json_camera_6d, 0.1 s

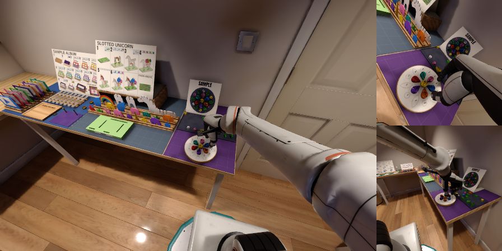R 104 72 696, -1 69 72, -19 -71 68, 22, tips 21 36 177, 22 96 178, 8 62 105, -14 57 93, -31 56 84. Camera 611, 0 -70 -71
{"arm": {"position": [0.104, 0.072, 0.696], "rotation": [-0.983, 0.128, -0.135, -0.185, -0.708, 0.682], "gripper": 0.022, "thumb": [0.021, 0.036, 0.177], "index": [0.022, 0.096, 0.178], "middle": [0.008, 0.062, 0.105], "ring": [-0.014, 0.057, 0.093], "little": [-0.031, 0.056, 0.084]}}

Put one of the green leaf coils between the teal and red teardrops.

{"arm": {"position": [0.118, 0.054, 0.710], "rotation": [-0.991, 0.089, -0.098, -0.132, -0.708, 0.694], "gripper": 0.026, "thumb": [0.021, 0.034, 0.177], "index": [0.022, 0.099, 0.178], "middle": [0.009, 0.062, 0.105], "ring": [-0.014, 0.058, 0.094], "little": [-0.030, 0.056, 0.084]}}
